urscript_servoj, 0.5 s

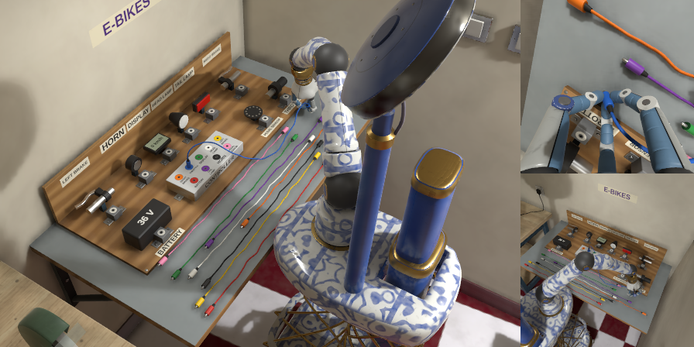R joints 49 38 4 92 -20 40 -123, 410 -440 36, 1 -27 -96, 0 96 -27, 9, tips 0 -14 145, 11 6 145, -9 5 144. Torso joints 505. Base. Camera -337 1016 1387, 38 -58 -72, -84 -54 -1
servoj([0.8613, 0.6674, 0.0612, 1.5992, -0.3508, 0.6956, -2.1425])
rq_move(239)
set_thumb([0.000, -0.014, 0.145])
set_index([0.011, 0.006, 0.145])
set_middle([-0.009, 0.005, 0.144])
set_torso([0.505])
set_base([0.000, 0.000, 0.0000])

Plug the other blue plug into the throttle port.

servoj([0.8855, 0.5475, 0.0696, 1.5331, -0.1730, 0.8651, -1.9477])
rq_move(255)
set_thumb([0.000, -0.002, 0.138])
set_index([-0.008, -0.004, 0.132])
set_middle([0.008, -0.003, 0.134])
